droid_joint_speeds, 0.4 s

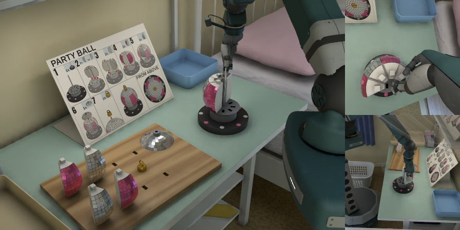R joints 73 50 79 52 18, 244 -525 177, 1 60 -80, -1 -80 -61, 1, tips 23 40 124, 17 69 107, 6 43 74. Torso joints 691. Base. Camera 351 734 833, 5 -84 -55, -100 -5 -1

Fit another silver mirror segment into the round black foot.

[0.00, -0.10, 0.00, 0.09, 0.00, 0.80, -0.013, -0.051, -0.029, 0.000, -0.004, 0.000, 0.000, 0.000, 0.000, 0.000, 0.000, 0.000, 0.000]
